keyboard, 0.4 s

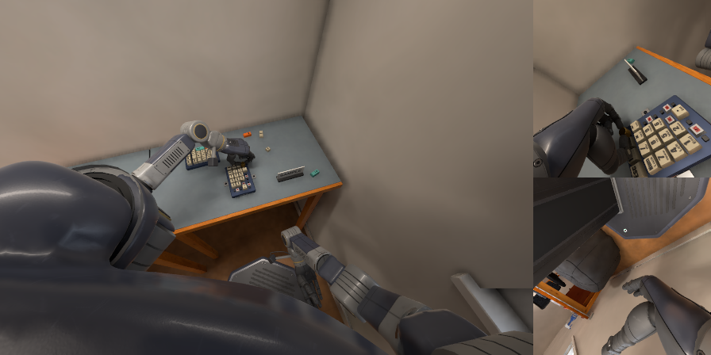R 167 782 -48, 34 -27 -90, 12 96 -24, 96, tips 15 -12 123, 21 106 124, 4 106 125, -13 107 122, -28 104 102. L -94 609 432, 6 100 2, -95 6 -30, 4, tips 18 -32 107, 18 -59 108, 6 -44 64, -10 -42 58, -22 -41 52. Base. Camera 1438, 0 86 52, 100 0 0

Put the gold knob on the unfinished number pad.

L> x2 thumb 0 3 2 index -1 -5 2
